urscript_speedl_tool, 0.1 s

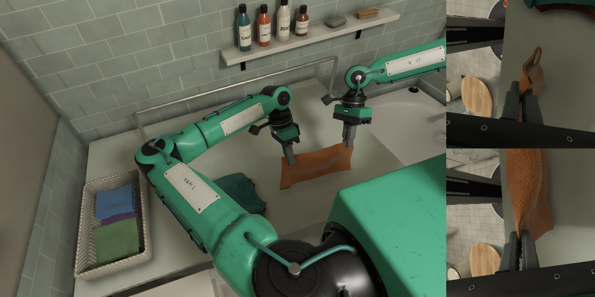R 325 659 569, -9 86 -50, -37 44 82, 5. L 131 655 513, 19 89 -42, -23 46 86, 5. Base. Camera 820, -10 74 67, 99 13 0

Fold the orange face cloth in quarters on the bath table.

speedl(in_tool([-0.026, 0.060, 0.032, 0.32, 0.05, 0.02]), a=5) # right
rq_move(255) # right
speedl(in_tool([0.008, 0.060, 0.040, 0.22, -0.02, 0.00]), a=5) # left
rq_move(245) # left
set_base([0.000, 0.000, 0.00])
